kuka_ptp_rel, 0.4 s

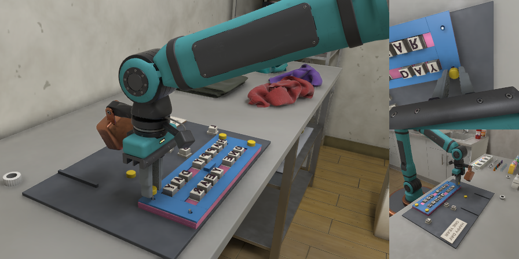R joints -15 -6 119 0 66 2, 553 133 56, 0 0 -100, -23 97 0, 21. Camera 117 527 437, 59 -70 -40, -75 -66 4

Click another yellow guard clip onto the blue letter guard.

PTP_REL {A1 0.12, A2 0.34, A3 1.09, A4 0.00, A5 -1.43, A6 -0.12}
GRIP(0.0)
